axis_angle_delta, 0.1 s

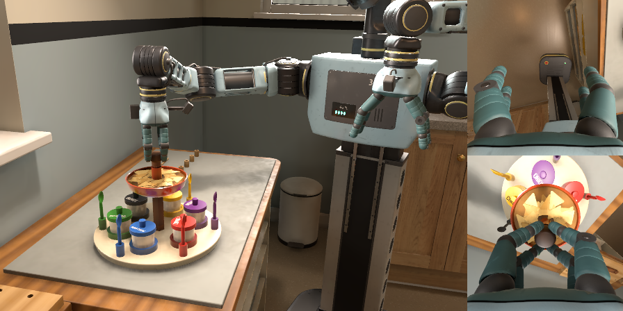R 546 -358 231, 0 0 -100, 69 72 0, 5, tips 20 -9 130, 19 13 131, -19 9 129, -19 -8 130. L 411 140 335, 0 0 -100, 0 -100 0, 112, tips 19 66 131, 19 -66 131, -19 -66 131, -19 66 131. Base. Camera 1254 290 561, -81 -49 -33, -52 85 2

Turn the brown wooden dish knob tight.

right position: 0.0 0.0 0.0; rotation: 0.00 0.00 -1.00 13.5; gripper: 0.0; thumb: -0.1 1.2 -0.6; index: 0.0 -2.2 -1.1; middle: 0.0 -1.6 -0.9; ring: 0.0 1.9 -1.0
left position: 0.0 0.0 0.0
base: 0.0 0.0 0.0
